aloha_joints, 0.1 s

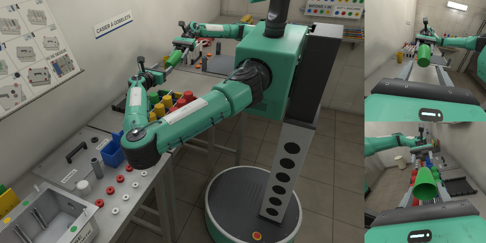R joints 69 50 -65 116 -56 45 -45, 506 -39 1098, -5 94 -35, 100 5 -1, 58. L joints 73 64 -81 119 -11 33 -89, 496 104 1105, 4 -100 -4, -100 -4 1, 64. Torso joints 620. Base. Camera -105 993 1618, 40 -68 -61, -88 -48 -4
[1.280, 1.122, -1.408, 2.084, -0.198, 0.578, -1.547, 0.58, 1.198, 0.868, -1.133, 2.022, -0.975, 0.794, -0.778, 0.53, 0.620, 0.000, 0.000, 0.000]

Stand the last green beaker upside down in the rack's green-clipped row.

[1.258, 1.121, -1.396, 2.075, -0.124, 0.588, -1.619, 0.58, 1.131, 0.833, -1.096, 2.025, -0.938, 0.720, -0.837, 0.44, 0.619, 0.000, 0.000, 0.000]
